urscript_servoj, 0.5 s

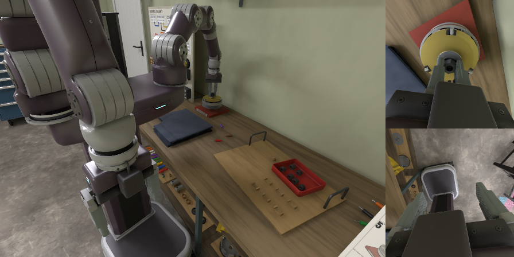R joints -3 15 26 114 0 25 3, 375 -170 236, 0 0 -100, 0 -100 0, 94. L joints 111 52 25 63 0 39 23, -111 646 123, 0 0 -100, 72 69 0, 21. Torso joints 796. Base. Camera 627 -252 555, -61 60 -51, 70 72 1
servoj([-0.0532, 0.2545, 0.4614, 1.9892, 0.0016, 0.4375, 0.0516]) # right
rq_move(0) # right
servoj([1.9307, 0.9161, 0.4379, 1.1044, 0.0012, 0.6826, 0.3994]) # left
rq_move(198) # left
set_torso([0.796])
set_base([0.000, 0.000, 0.0000])

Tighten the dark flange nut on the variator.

servoj([-0.0522, 0.2550, 0.4615, 1.9888, 0.0023, 0.4373, 0.0501]) # right
servoj([1.9299, 0.9122, 0.4411, 1.1094, -0.0020, 0.6784, -0.6273]) # left
rq_move(255) # left
set_base([0.000, 0.000, -0.0001])
